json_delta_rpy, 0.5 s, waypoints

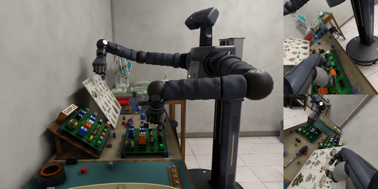R 645 -102 263, 0 0 -100, 17 98 0, 8, tips 15 31 124, 15 63 126, 7 44 74, -10 40 66, -21 39 59. L 409 315 71, 0 1 -100, 15 99 1, 7, tips 15 -31 124, 15 -62 125, 7 -44 64, -10 -42 57, -22 -41 52. Base. Camera 594 1065 401, -15 -97 -21, -99 16 -3

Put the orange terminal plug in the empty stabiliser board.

{"right": {"position": {"x": 0.4, "y": 0.1, "z": -0.4}, "thumb": {"thumb_x": -0.1, "thumb_y": 0.0, "thumb_z": -0.1}, "index": {"index_x": -0.1, "index_y": -0.1, "index_z": 0.0}, "middle": {"middle_x": -0.1, "middle_y": -0.1, "middle_z": 0.6}, "ring": {"ring_x": 0.0, "ring_y": 0.0, "ring_z": 0.5}, "little": {"little_x": 0.2, "little_y": 0.1, "little_z": 0.4}}, "left": {"position": {"x": -4.5, "y": -4.0, "z": -12.7}, "rotation": {"roll": -0.6, "pitch": 0.4, "yaw": -1.4}, "grip": 0.00, "thumb": {"thumb_x": 0.8, "thumb_y": -7.8, "thumb_z": -2.0}, "index": {"index_x": 1.0, "index_y": 7.0, "index_z": -2.1}, "middle": {"middle_x": -0.1, "middle_y": 0.0, "middle_z": -0.1}, "ring": {"ring_x": 0.0, "ring_y": 0.3, "ring_z": 0.1}, "little": {"little_x": 0.8, "little_y": 0.9, "little_z": 0.7}}}
